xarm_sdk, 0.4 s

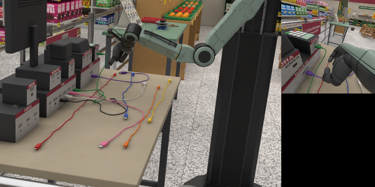R 63 -674 100, -3 -47 -88, -100 -4 5, 11, tips 22 35 129, 23 78 130, 8 52 89, -14 48 79. Base. Camera 2111 -164 574, -95 -16 -28, -19 98 7
arm.set_servo_cartesian([63.5, -674.1, 100.1, 176.9, -27.8, -86.4])
arm.set_gripper_position(84)
arm.move_thumb(22.3, 34.8, 128.8)
arm.move_index(23.2, 78.3, 130.4)
arm.move_middle(7.7, 52.2, 89.1)
arm.move_ring(-13.5, 48.0, 79.4)
base.move(0.0, 0.0, 0.0)

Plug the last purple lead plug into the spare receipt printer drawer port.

arm.set_servo_cartesian([9.4, -618.0, 125.7, 177.4, -27.7, -76.7])
arm.set_gripper_position(86)
arm.move_thumb(22.2, 34.8, 128.8)
arm.move_index(22.9, 78.1, 130.2)
arm.move_middle(8.2, 52.9, 89.8)
arm.move_ring(-13.5, 48.8, 79.0)
